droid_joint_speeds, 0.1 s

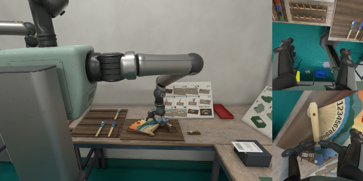R joints 88 77 -119 109 -58 -10 71, 399 -431 58, 4 4 -100, 67 74 5, 9, tips 0 -16 129, 23 89 139, 0 11 131, -23 95 136. L joints 161 55 -143 119 -84 35 -132, 418 358 416, -1 0 -100, 0 -100 0, 126, tips 0 76 145, 23 -74 147, 0 -74 147, -23 -74 147. Torso joints 824. Base. Camera -510 -392 632, 94 11 -33, 10 -99 -5

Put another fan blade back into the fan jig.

[-0.04, -0.04, 0.00, -0.03, 0.04, -0.01, 0.01, 1.00, 0.000, 0.000, 0.000, 0.000, 0.000, 0.000, 0.000, 0.000, 0.000, 0.000, 0.000, 0.000, 0.00, 0.00, 0.00, 0.00, 0.00, 0.00, 0.00, 0.00, 0.000, 0.000, 0.000, 0.000, 0.000, 0.000, 0.000, 0.000, 0.000, 0.000, 0.000, 0.000, 0.000, 0.000, 0.000, 0.00]
